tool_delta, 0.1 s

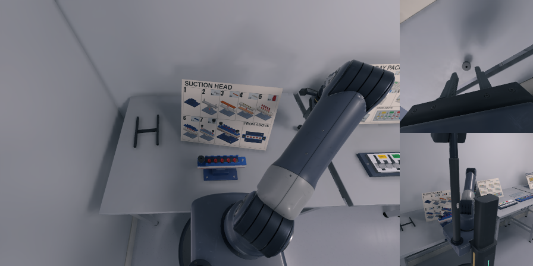R 516 654 518, -1 100 0, 27 0 96, 42. Base. Head -2 56. Camera 744, 0 83 56, 100 0 0

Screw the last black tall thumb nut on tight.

R499501509499499498500 B500500500
